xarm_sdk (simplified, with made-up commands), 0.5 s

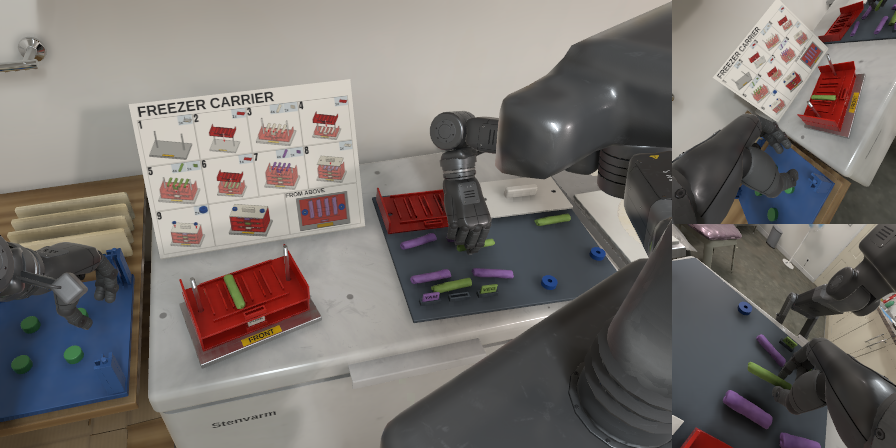R 417 -355 44, 0 0 -100, -94 34 0, 3, tips 15 34 124, 16 60 125, 6 44 65, -10 41 58, -21 41 52. L 515 281 193, 0 0 -100, -68 73 0, 31, tips 15 -24 124, 23 -70 125, 6 -70 125, -10 -40 66, -21 -39 60. Base. Camera -43 246 782, 61 -39 -69, -54 -84 0
right.set_servo_cartesian([417.5, -355.4, 43.8, 179.8, 0.0, -109.8])
right.set_gripper_position(24)
right.move_thumb(15.3, 34.4, 124.0)
right.move_index(16.3, 60.1, 125.0)
right.move_middle(6.1, 44.2, 65.1)
right.move_ring(-9.7, 41.0, 57.6)
right.move_little(-21.4, 40.5, 52.1)
left.set_servo_cartesian([514.7, 281.1, 192.6, -179.8, -0.1, -136.9])
left.set_gripper_position(276)
left.move_thumb(15.2, -23.9, 124.0)
left.move_index(23.2, -69.7, 124.9)
left.move_middle(6.0, -70.4, 124.8)
left.move_ring(-9.6, -40.4, 66.3)
left.move_little(-21.2, -39.4, 60.1)
base.move(0.0, 0.0, 0.0)

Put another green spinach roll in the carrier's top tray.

right.set_servo_cartesian([443.7, -272.5, 108.2, 179.9, 0.0, -123.8])
right.set_gripper_position(0)
right.move_thumb(16.1, 41.9, 122.1)
right.move_index(17.3, 52.4, 122.7)
right.move_middle(6.1, 45.2, 62.2)
right.move_ring(-10.2, 42.8, 55.6)
right.move_little(-21.4, 41.4, 50.9)
left.set_servo_cartesian([514.5, 281.4, 192.7, -179.7, 0.0, -136.9])
left.set_gripper_position(279)
left.move_thumb(15.4, -23.5, 124.1)
left.move_index(23.2, -69.9, 124.9)
left.move_middle(6.0, -70.5, 124.9)
left.move_ring(-9.6, -40.4, 65.5)
left.move_little(-21.0, -39.4, 60.2)
base.move(-0.1, 0.2, 0.0)
